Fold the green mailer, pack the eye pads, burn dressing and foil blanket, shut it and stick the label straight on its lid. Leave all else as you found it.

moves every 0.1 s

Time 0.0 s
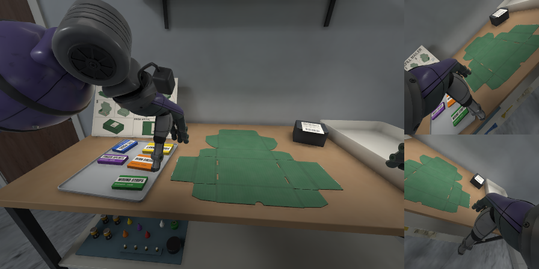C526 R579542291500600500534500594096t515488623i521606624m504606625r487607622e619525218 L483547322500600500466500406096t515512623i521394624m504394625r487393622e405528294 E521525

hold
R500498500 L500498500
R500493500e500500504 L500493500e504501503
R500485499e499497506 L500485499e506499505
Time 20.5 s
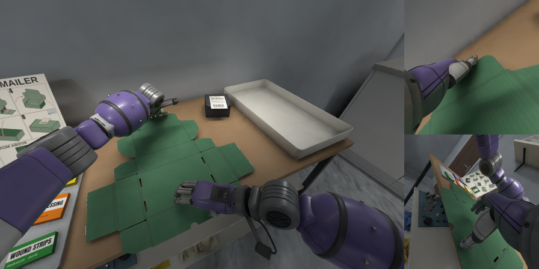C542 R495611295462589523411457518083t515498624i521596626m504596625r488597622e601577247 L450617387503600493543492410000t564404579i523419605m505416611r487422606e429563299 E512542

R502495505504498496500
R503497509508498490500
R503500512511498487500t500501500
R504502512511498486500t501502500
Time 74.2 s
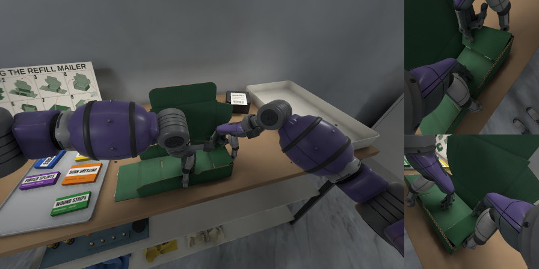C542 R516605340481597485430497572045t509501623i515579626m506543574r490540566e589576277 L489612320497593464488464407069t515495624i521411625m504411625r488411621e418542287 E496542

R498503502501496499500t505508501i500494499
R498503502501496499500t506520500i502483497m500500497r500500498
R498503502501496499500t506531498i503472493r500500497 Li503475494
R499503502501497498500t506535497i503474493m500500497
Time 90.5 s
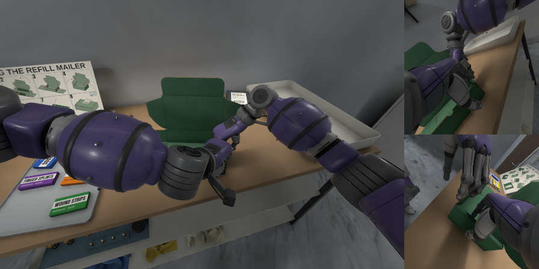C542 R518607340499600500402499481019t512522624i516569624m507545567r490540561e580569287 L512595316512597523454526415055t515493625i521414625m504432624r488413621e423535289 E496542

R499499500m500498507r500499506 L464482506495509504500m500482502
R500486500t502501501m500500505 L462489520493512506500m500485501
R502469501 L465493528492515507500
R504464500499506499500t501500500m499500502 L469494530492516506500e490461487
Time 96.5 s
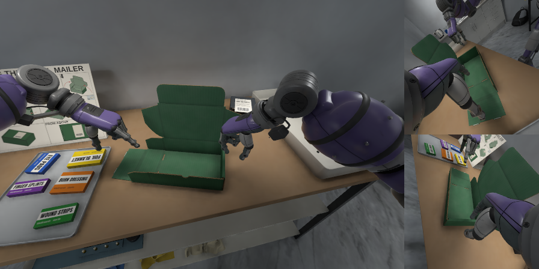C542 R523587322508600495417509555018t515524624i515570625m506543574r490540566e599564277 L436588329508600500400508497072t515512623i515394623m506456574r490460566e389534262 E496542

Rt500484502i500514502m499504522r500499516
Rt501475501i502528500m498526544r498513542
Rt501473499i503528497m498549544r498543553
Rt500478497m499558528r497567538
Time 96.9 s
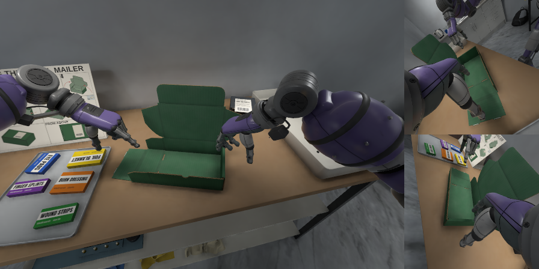C542 R523587322508600495417509555076t515497625i518600625m504576622r488563617e599564277 L436588329508600500400508497072t515512623i515394623m506456574r490460566e389534262 E496542

Rt500487497i504509498r499549515
Rm500520500
Rr500510498
hold
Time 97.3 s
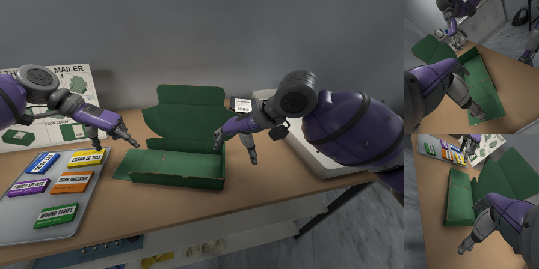C542 R523587322508600495417509555096t515488623i521606624m504606625r487601622e599564277 L436588329508600500400508497072t515512623i515394623m506456574r490460566e389534262 E496542

hold
hold
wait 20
R498500500500501500500t500502501i500497501m500499500r500499500 L499503499500501500500t500498501i500502501
R489502498497507498500t500511501i500491501m500493500r500493500 L493518494500504499500t500488502i500513502
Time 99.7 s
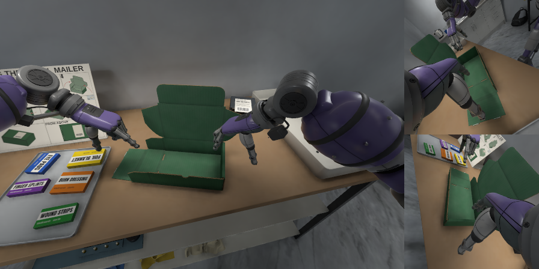C542 R522587322508600494418510556096t515489623i521604625m504606625r487606621e598564277 L436589329509600500400509499071t515511623i515395624m506456574r490460566e389534262 E496542

R479503496494514496500t500517501i500486501m500488500r500488500 L487535491500508497500t500485501i500518498
R473504496493518495500i500488500m500487500r500487500 L485545496500508497500t500486499
R473504495493518494500t500505500i500496500m500489500r500489500 L488546506500506498500t500491494i500510489
R474504495494518494500t500502500i500497500m500495500r500494500 L492543517500504499500t500491488i501510485e522520522
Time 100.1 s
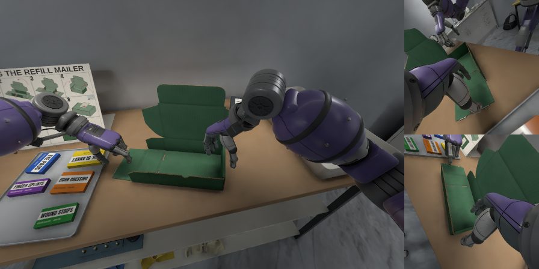C542 R512589320513598482435522573072t515504624i521591625m504591625r487591621e588565284 L431607328513599499401513508043t515494621i515416618m506456574r490460566e392543264 E496542

R474504495494518495500m500496500 L494539523t501489484i500504492e530519530
R473504495493518495500e467498517 L497524518t499495491i500504493
R473505495493518495500i500499500e470489518 L499510507t500497495i500501499
R474509495493518495500e475484517 L499500501t499498501i500504499m500500499r500500499
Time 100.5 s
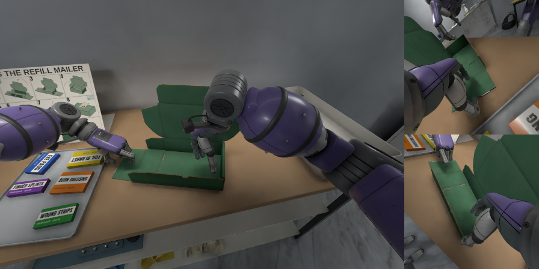C542 R501591317513594469458534584069t515505624i521589625m504589625r487590621e574564292 L429615334513599499401513510032t515486609i516422609m506456574r490460566e400548272 E496542

R476516495494516495500e479484514 Lt500499498i500501499m500501500r500501500
R486528498496510497500e489494506 Lt500498501i500502499m500500499r500500499
R495538500499504499500e500508497 Lt501494500i501506498m500500497r500500498
R500539501e503515493 Lt501500498i500499499m500500501r500500501
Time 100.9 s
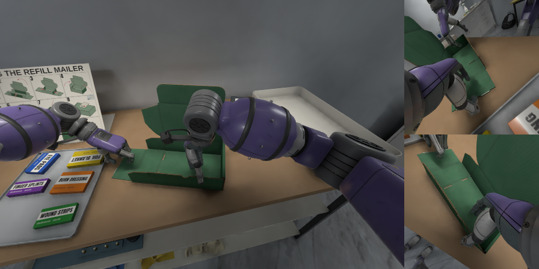C542 R496603316513592463471539587069t515505624i521589625m504589625r487590621e569561294 L429615334512599499401512509026t516482610i516426608m506456572r490460565e400548272 E496542

R501531502 Lm500500501r500500501
R501518502 Lm500500502
hold
hold
hold
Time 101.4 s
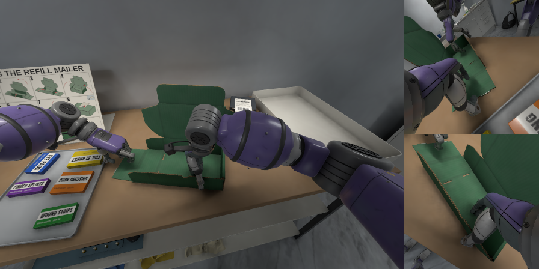C542 R496610317513592463470539587069t515505624i521589625m504589625r487590621e570565293 L429615334512599499401512509030t516484607i516422608m506456574r490460566e400548272 E496542

hold
hold
hold
R499499500
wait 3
R501504500 L500502500
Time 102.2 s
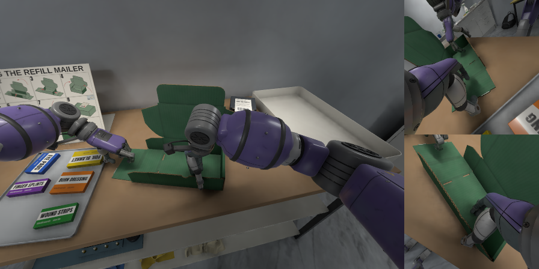C542 R496609317513592463470539587069t515505624i521589625m504589625r487590621e569565293 L429615334512599499401512509030t516484607i516422608m506456574r490460566e400548272 E496542

R501507500 L500504500
R501509500 L500505500500499500500
R501509501 L500505501
R501511499 L500504500
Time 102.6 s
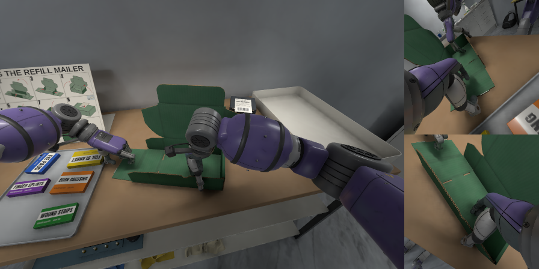C542 R496612317512592464470538587068t515505624i521588625m504589625r487590621e570566292 L429617334512599499401512509030t516484607i516422608m506456574r490460566e400549272 E496542

R501513497
R501513496498500499500i500504500
Rm500502501
Ri501507500m500503501
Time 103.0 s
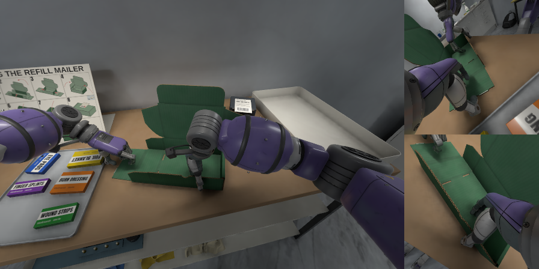C542 R495612318511593466470536589065t515505624i520584625m504586625r487590621e570567292 L429617334512599499401512509030t516484607i516422608m506456574r490460566e400549272 E496542

Ri501508500m501504501
Ri501509500
Ri501510500m501505501 L500502502
L500504502
Ri501511500m500505501 L500505502
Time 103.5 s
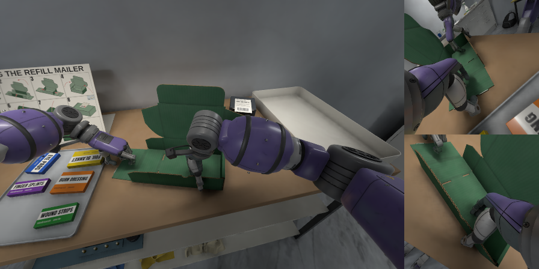C542 R495612318511594466470535589066t515505624i521585625m504587625r487590621e570567292 L429618334512599499401512509030t516484607i516422608m506456574r490460566e401550273 E496542

Ri501512500m500506501 L499505502
Ri501513500m500506502 L499505502500501501500
Rm501506502 L500505502
Ri502514500m501506502
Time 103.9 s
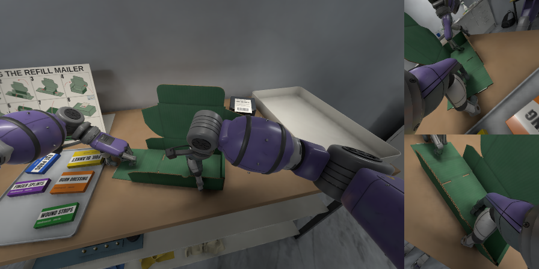C542 R495612318511594466470535589066t515505624i521585625m504587625r487590621e570567292 L429620335512599499401512509030t516484607i516422608m506456574r490460566e402551274 E496542

Rm501506501 L501502501
Ri502515499m501507501 L504502501
L507501500
Ri502516498 L509501500t499500500
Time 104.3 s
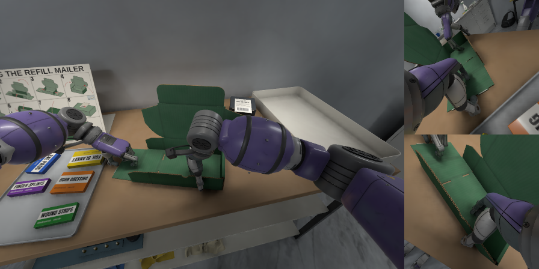C542 R496612318511594467470535589067t515505624i521586626m504588626r487590621e570567292 L431620335511599499401511510030t516484607i516422608m506456574r490460566e402551274 E496542

Rm500507501 L507501500
Ri502517498 L506500501
Ri502518497 L505499501t500497499
L505498501
